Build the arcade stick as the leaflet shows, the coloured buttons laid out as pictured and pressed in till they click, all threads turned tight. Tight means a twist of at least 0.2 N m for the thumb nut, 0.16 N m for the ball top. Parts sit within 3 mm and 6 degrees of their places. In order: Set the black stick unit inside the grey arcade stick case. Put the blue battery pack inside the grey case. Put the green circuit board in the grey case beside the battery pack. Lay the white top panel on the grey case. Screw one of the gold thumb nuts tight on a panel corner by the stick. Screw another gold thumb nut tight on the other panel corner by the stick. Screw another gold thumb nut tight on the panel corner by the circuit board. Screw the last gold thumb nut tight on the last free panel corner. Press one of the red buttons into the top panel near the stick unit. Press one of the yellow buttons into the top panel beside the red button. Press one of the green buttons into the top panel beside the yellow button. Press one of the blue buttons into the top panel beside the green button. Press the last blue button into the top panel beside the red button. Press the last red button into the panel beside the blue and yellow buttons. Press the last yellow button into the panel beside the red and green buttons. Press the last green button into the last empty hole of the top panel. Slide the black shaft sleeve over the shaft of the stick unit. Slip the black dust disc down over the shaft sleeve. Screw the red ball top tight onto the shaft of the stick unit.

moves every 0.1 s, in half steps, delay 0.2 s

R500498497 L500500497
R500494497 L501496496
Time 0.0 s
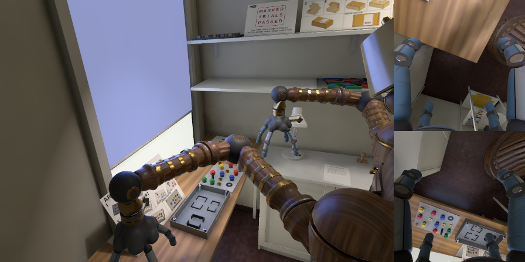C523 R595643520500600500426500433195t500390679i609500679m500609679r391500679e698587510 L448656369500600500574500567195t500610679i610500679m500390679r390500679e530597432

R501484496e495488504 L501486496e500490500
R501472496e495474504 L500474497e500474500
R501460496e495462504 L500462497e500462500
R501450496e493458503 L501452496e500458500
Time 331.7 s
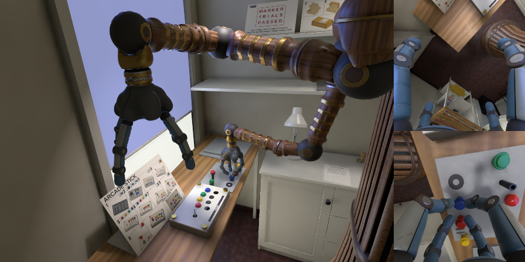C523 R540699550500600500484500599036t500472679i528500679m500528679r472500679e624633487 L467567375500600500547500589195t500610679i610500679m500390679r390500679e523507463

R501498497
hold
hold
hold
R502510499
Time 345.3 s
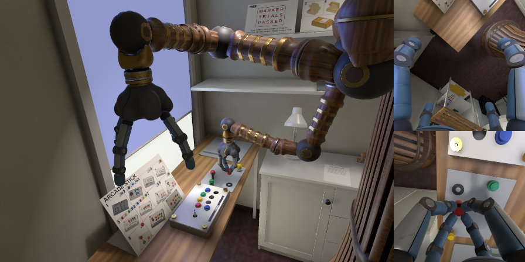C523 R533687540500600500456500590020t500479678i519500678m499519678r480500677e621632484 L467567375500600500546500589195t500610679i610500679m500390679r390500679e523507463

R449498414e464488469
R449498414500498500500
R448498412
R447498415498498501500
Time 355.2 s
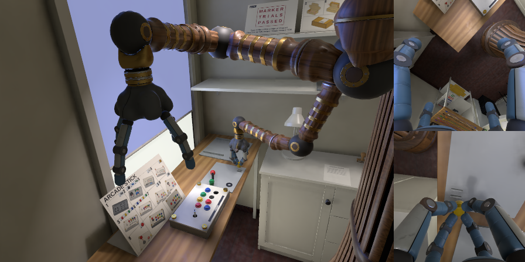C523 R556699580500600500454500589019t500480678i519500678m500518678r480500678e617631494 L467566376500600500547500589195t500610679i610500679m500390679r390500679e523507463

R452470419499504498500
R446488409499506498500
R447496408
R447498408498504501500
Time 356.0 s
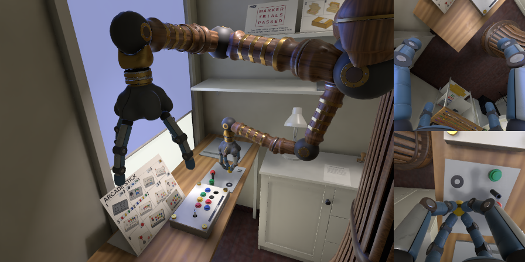C523 R535689546500600500459500591019t500480678i519500677m500518678r481500678e620632486 L467566375500600500547500589195t500610679i610500679m500390679r390500679e523507463

R448498409500504500500
R447498408498504501500
R446496409498504501500
R447496411498504501500
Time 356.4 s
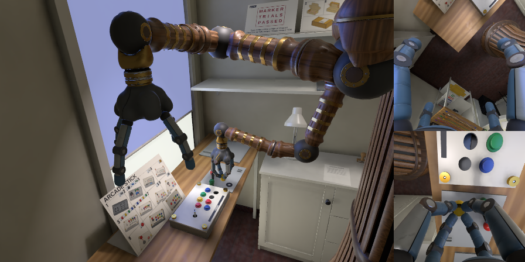C523 R523689526500600501463499593019t500480678i519500677m500518678r481500678e617631481 L467567375500600500547500589195t500610679i610500679m500390679r390500679e523507463

R449496411498504501500
R454498418500504500500t500508496i493499497e461482464
R460502430500504500500
R475516456
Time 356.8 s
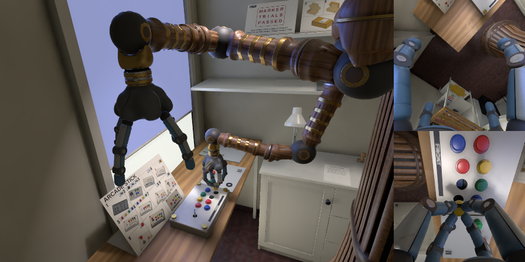C523 R511689507500600500466500594019t500480678i519500677m500518678r481500678e611628475 L467567375500600500547500589195t500610679i610500679m500390679r390500679e523507463

R493528483
R501520497
hold
R504498502
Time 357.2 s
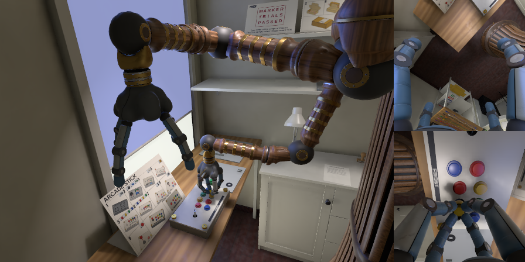C523 R505693499501600500467500594019t500480678i519500678m500519678r481500678e606626470 L467567375500600500547500589195t500610679i610500679m500390679r390500679e523507463

hold
hold
Ri494500497m501490495r507499497
R503504501
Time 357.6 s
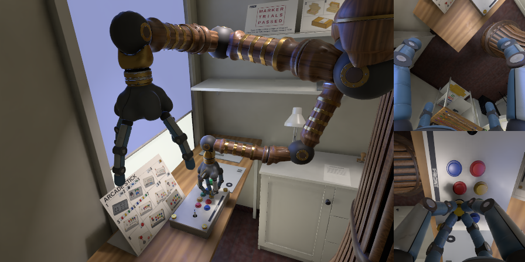C523 R506693499500600500467500594019t500480678i519500678m500519678r481500678e606626471 L467567375500600500547500589195t500610679i610500679m500390679r390500679e523507463

R502516503
R502526503
R502528503
R503524501
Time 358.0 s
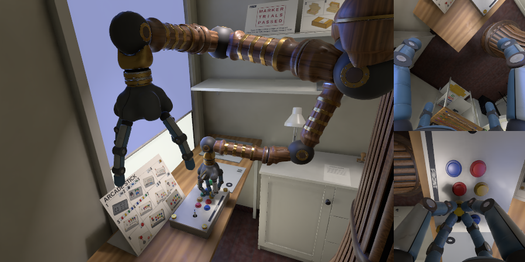C523 R505696499500600500467500594019t500480678i519500678m500519678r481500678e606626471 L467567375500600500546500589195t500610679i610500679m500390679r390500679e523507463

R503518501
R504514499
hold
R503510501t500507496i491500495m500490495r509500495
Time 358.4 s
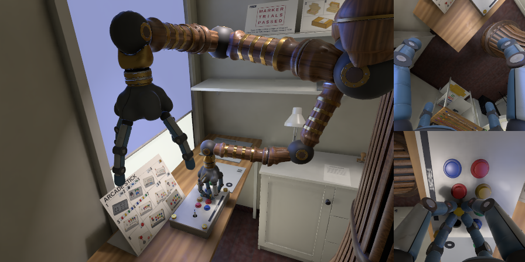C523 R505699499500600500467500594019t500479678i519500678m500519678r481500678e606626471 L467566375500600500547500589195t500610679i610500679m500390679r390500679e523507463

R503504501
R503498501
R503494501
R504490499
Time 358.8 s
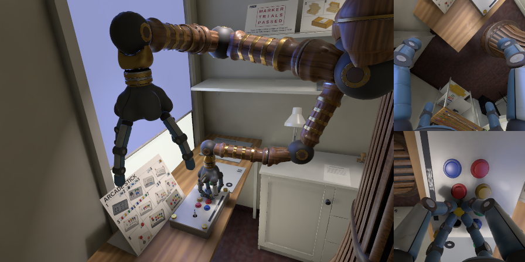C523 R505699499500600500467500594020t500479678i519500677m500519677r480500678e606626471 L467567375500600500547500589195t500610679i610500679m500390679r390500679e523507463

hold
hold
hold
hold
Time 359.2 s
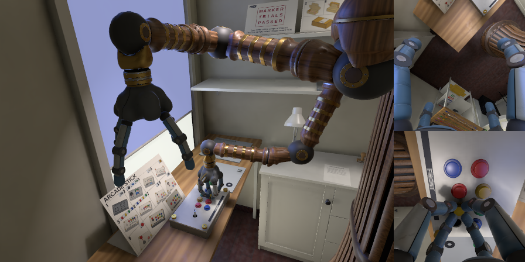C523 R505699499500600500467500594019t500479678i519500677m500519678r480500678e607627471 L467567375500600500547500589195t500610679i610500679m500390679r390500679e523507462

Rt500502499i498500499m500497498r503500498
Rt500495503i504500502m500504502r496500502
Rt500493503i505500502m500505502r495500502
Rt500493502i506500502m500506502r494500502
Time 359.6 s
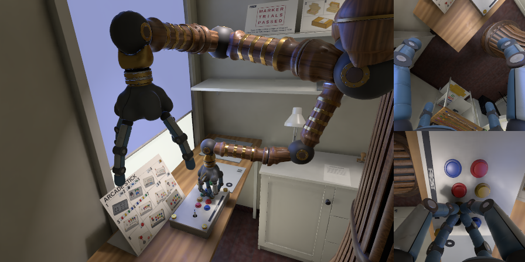C523 R505698499500600500467500594009t500485675i515500675m500515675r484500675e607627471 L467567375500600500547500589195t500610679i610500679m500390679r390500679e523507463

Rt500495501i505500501m500506502r494500502
Rt500496500i504500500m500505501r495500501
Rt500497500i504500500m500505500r496500500
Rt500497501i504500501m500505501r496500501
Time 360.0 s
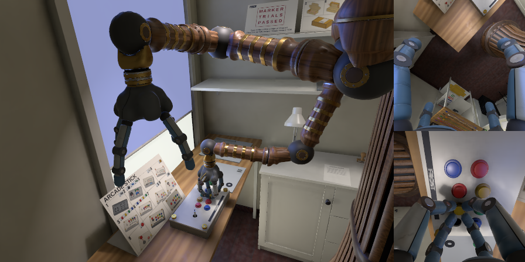C523 R505698499500600500467500594024t500477678i521500677m500520678r478500677e607627471 L467567375500600500547500589195t500610679i610500679m500390679r390500679e523507463

Rt500497501i504500501m500505501
Ri503500501r497500501
R503488501
R502468503
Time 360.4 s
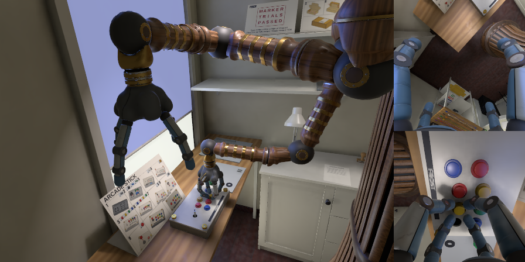C523 R505698499500600500467500594033t500473679i526500678m500526678r474500678e607627471 L467567375500600500547500589195t500610679i610500679m500390679r390500679e523507463

R503460522t500499500i502500501m500501500r499500500
R505468554
R507482585
R510492600500502500500
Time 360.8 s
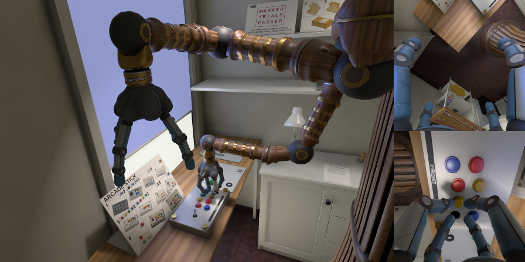C523 R506692503500600500467500594035t500472679i527500679m500527678r472500679e606626471 L467567375500600500547500589195t500610679i610500679m500390679r390500679e523507463

R509498605
R509498605e463482527
R510504600e463482527
R509516588
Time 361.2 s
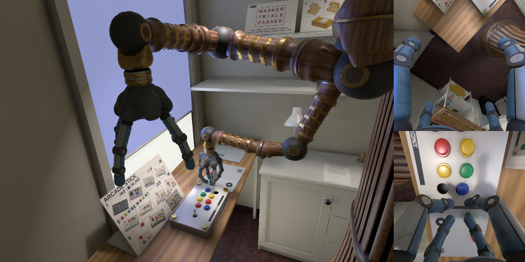C523 R507691524500600500468500595036t500472679i528500679m500528679r472500679e602625477 L467567375500600500547500589195t500610679i610500679m500390679r390500679e523507463

R507528563
R504536531501502502500
R504530509
R503514501
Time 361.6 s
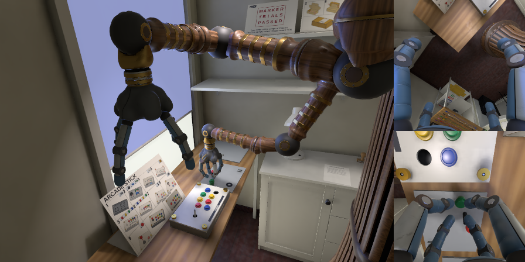C523 R508696541500600499468501595036t500472679i528500679m500528679r472500679e596622483 L467567375500600500547500589195t500610679i610500679m500390679r390500679e523507463

hold
hold
hold
R501512502
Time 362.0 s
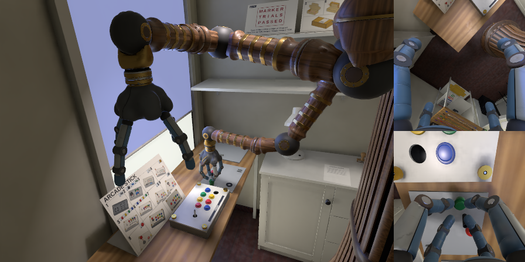C523 R508699542500600500468500595036t500472679i528500679m500528679r472500679e596622484 L467567375500600500547500589195t500610679i610500679m500390679r390500679e523507463

R501524502
R501528502
R502524499
R502514499
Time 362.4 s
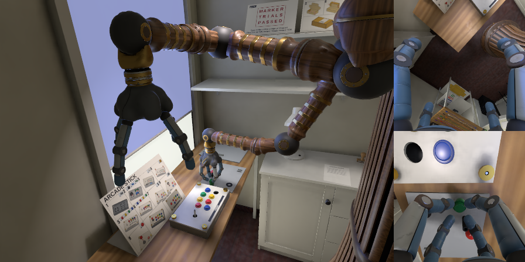C523 R508702542500600500468500595036t500472679i528500679m500528679r472500679e596622485 L467567375500600500547500589195t500610679i610500679m500390679r390500679e523507463

hold
hold
Rt500502500i497500500m500498500r502500500
Rt500505500i495500500m500496500r504500500
Ri495500500m500496500r504500500
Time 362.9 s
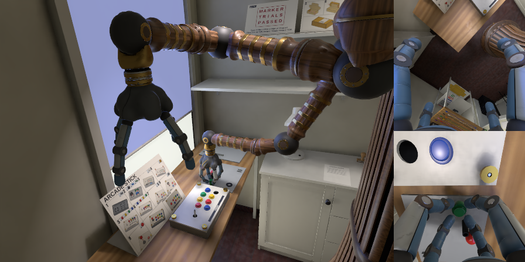C523 R508705542500600500468500595036t500472679i528500679m500528679r472500679e596622485 L467567375500600500547500589195t500610679i610500679m500390679r390500679e523507463

Rt500505500i494500500m500495500r505500500
Rt500505500i494500500m500495500r505500500
R504498499t500502500i499500499m500495500r502500500
Rt500502498i496500497m500497498r503500498
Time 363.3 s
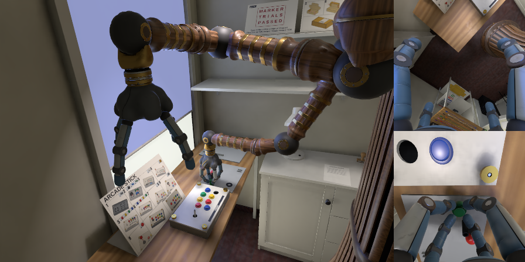C523 R508705542500600500468500595027t500477679i523500679m500524679r476500679e596622485 L467567375500600500547500589195t500610679i610500679m500390679r390500679e523507463

Rt500504497i491500495m500493496r508500496
Ri492500497
Rr506500497
Rt500504498m500494497
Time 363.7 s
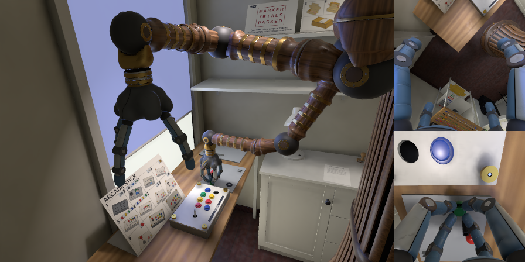C523 R508705542500600500468500595022t500479678i520500678m500521678r479500678e596622485 L467567375500600500546500589195t500610679i610500679m500390679r390500679e523507463

Rt500505497i493500496m500493496r506500497
Rt500506498i492500496m500492496r507500497
R503498501t500506497i491500495r508500496
R503480501i492500496m500492496
R503460498
R504440485
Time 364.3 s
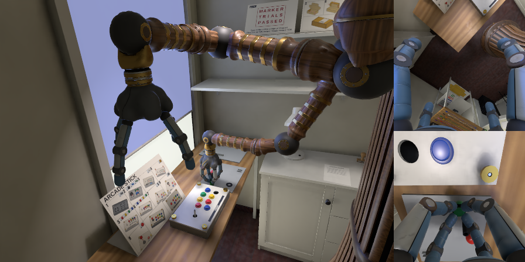C523 R508705542500600500468500595020t500480678i519500677m500520677r480500677e596622485 L467567375500600500547500589195t500610679i610500679m500390679r390500679e523507463

R506430469r508499496
R507440442499502498500
R512460417499504498500
R514480403499506498500
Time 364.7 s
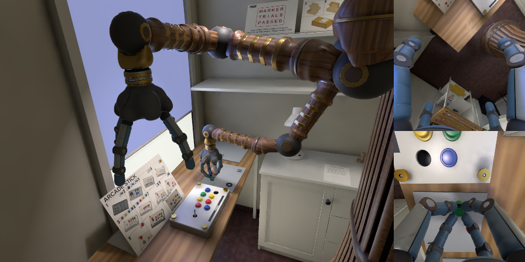C523 R509693539499600500468499595020t500480678i519500677m500520677r480500677e598623483 L467567375500600500547500589195t500610679i610500679m500390679r390500679e523507463

R515494401499506498500
R512504407499504498500e524508472
R511510423499504498500
R507520454
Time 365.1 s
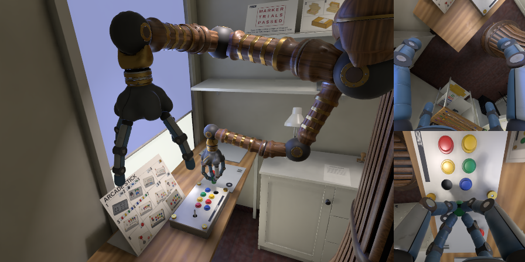C523 R511688519499600500472499596020t500480678i519500677m500520677r480500677e607627477 L467567375500600500546500589195t500610679i610500679m500390679r390500679e523507463

R505528482
R503520498
hold
R503498501
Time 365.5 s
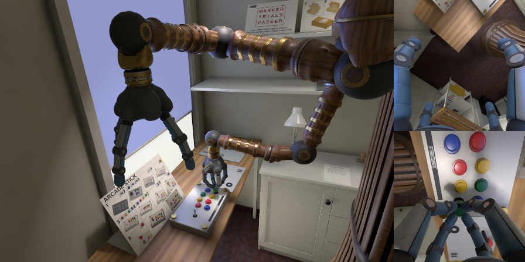C523 R512692508500600501474499596020t500480678i519500677m500520677r480500677e611628474 L467567375500600500547500589195t500610679i610500679m500390679r390500679e523507463

hold
R504500499t500506497i493500497
R503510498
R503522498
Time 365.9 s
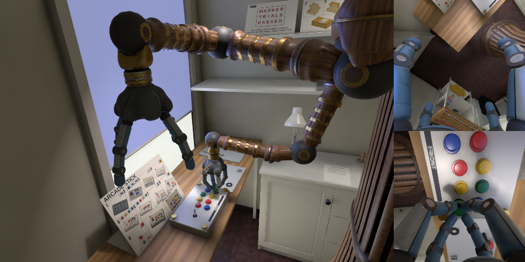C523 R512693508500600500474500596020t500480678i519500677m500520677r480500677e611628474 L467567375500600500547500589195t500610679i610500679m500390679r390500679e523507463

R503526498
R504526499
R503520501t500505498i495500498m500493497r506498497
R503516501
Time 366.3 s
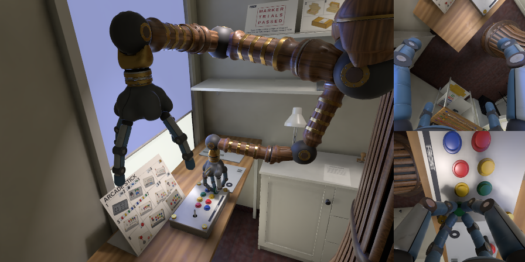C523 R512697508500600500474500596020t500480678i519500678m500520678r480500677e611629474 L467567375500600500547500589195t500610679i610500679m500390679r390500679e523507463

Rt500506497i494499497m500492495r508498496
Rm500491495
R503504498
R503498498
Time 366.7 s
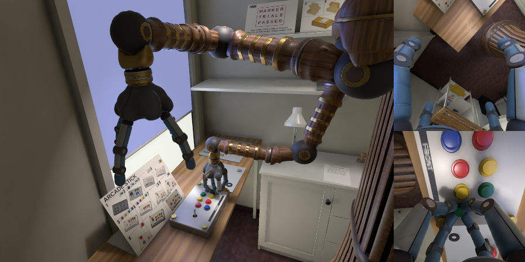C523 R512699508500600500474500596020t500480678i518500677m500520677r480500677e611629474 L467566375500600500547500589195t500610679i610500679m500390679r390500679e523507463

R502494499
R502490499
R503488498
hold
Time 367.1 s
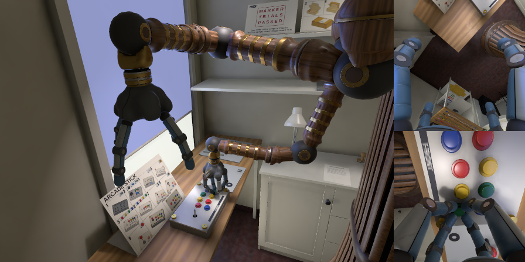C523 R512699508500600500474500596020t500480678i519500678m500520677r480499677e611629474 L467567375500600500547500589195t500610679i610500679m500390679r390500679e522507463

Rt500503498i496500498m500497498r505500497
Rt500499501i497501499m500498500r502502500
Rt500499501i496501498m500497499r503502499
Ri495501498m500496498r504501498
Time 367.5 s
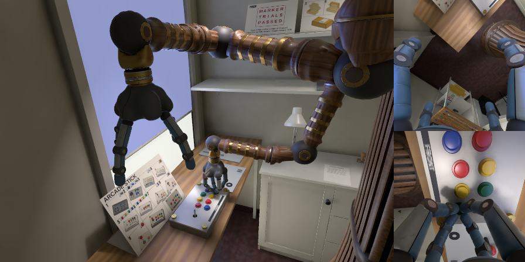C523 R512698508500600500474500596011t500485675i515499676m500516675r484498676e611629474 L467566375500600500546500589195t500610679i610500679m500390679r390500679e523507463

R503502501t500502499i495500497m500495497r505501497
Rm500494497
Ri495501497
hold
Rr506502497
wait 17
Rm500495498r505502498
Rt500496501i501501499m500500499r500502499
Rt500490503i509501502m500507502r493502502
Rt500487503i513501503m500511503r489502503
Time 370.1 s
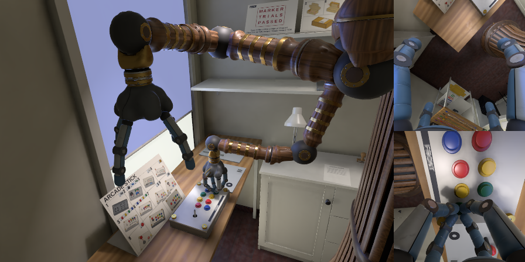C523 R512698508500600500474500596011t500486675i514499676m500516676r484498676e611629474 L467567375500600500547500589195t500610679i610500679m500390679r390500679e523507463

Rm500512504r488501504
Rr493500502
R503492501t500499501m500503501
R503476501
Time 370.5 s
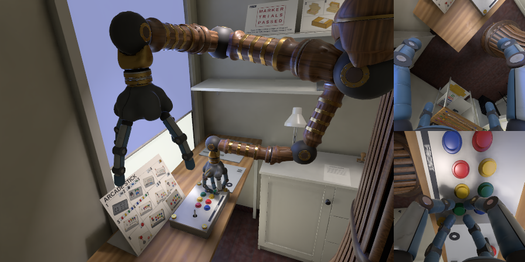C523 R512698508500600500474500596034t500473678i526500678m500526679r473500679e611629474 L467567375500600500547500589195t500610679i610500679m500390679r390500679e523507463

R501464509t500503501i498500501m500497500r503500500
R501464533500498500500t500503499i496500499m500495498r505500498
R502472559t500502500i499500500m500499500r501500500
R499486580500498500500i499500500m500499500r501500500
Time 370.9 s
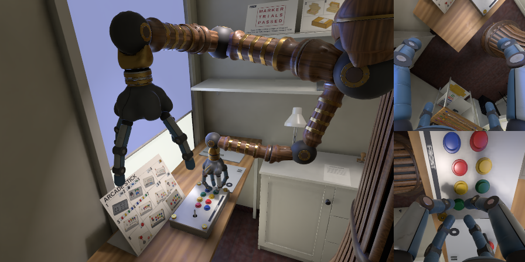C523 R512693509500600500473500596033t500474679i527500679m500527679r473500679e611629474 L467567375500600500547500589195t500610679i610500679m500390679r390500679e523507463

R500496592500496500500
R500498597
R500498597501496502500e454480524
R499498595
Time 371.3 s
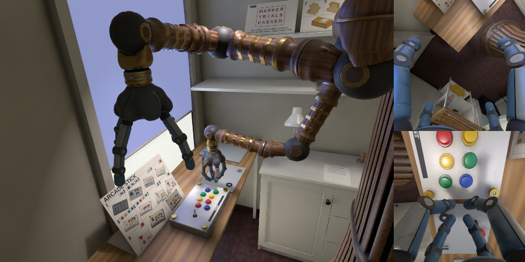C523 R511690527500600499471501596031t500475679i525500679m500525679r475500679e605626478 L467567375500600500547500589195t500610679i610500679m500390679r390500679e523507463

R500500589503498501500
R500506582503498501500
R499514566501496502500
R500526536
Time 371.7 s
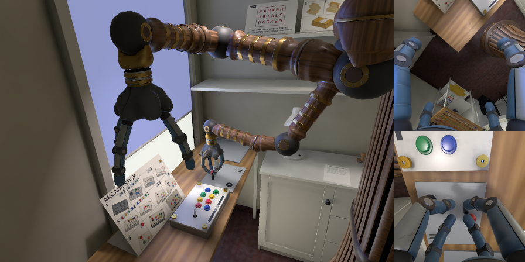C523 R511691548500600500469501595030t500475679i525500679m500525679r475500679e596622485 L467567375500600500547500589195t500610679i610500679m500390679r390500679e523507463

R503528512
R504516499
R503502498
hold
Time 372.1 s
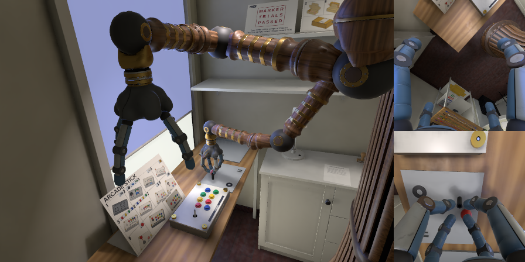C523 R511696555500600499467501595030t500475679i525500679m500525679r475500679e593620490 L467567375500600500547500589195t500610679i610500679m500390679r390500679e523507463

hold
R500514500
R500530500
R502534499
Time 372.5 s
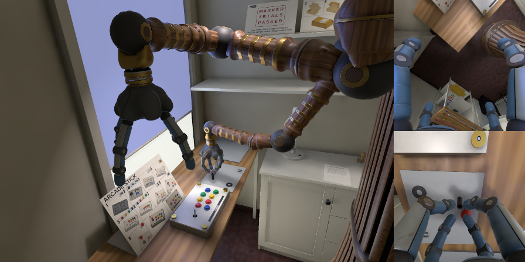C523 R511696555499600500468500595030t500475679i525500679m500525679r475500679e593620489 L467566375500600500547500589195t500610679i610500679m500390679r390500679e523507463

R502530499
R503516501
hold
hold
